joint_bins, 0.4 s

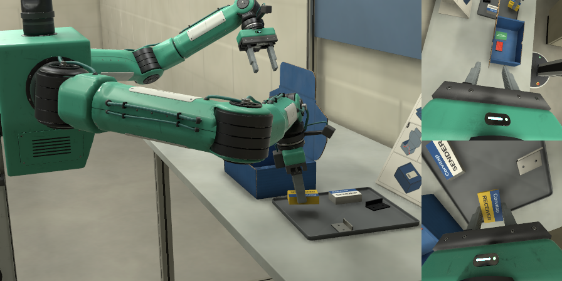R joints 83 48 -92 105 73 -81 78, 603 -244 54, 17 -4 -98, -32 -95 -1, 43. L joints 76 36 -46 73 99 -98 -53, 707 222 280, 2 -61 -79, -100 -1 -2, 50. Torso joints 630. Base. Camera -36 -1608 602, 28 92 -27, 95 -30 -3

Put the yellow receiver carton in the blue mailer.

145 106 137 120 146 112 112 77 128 128 128 128 128 128 128 116 128 128 128 128
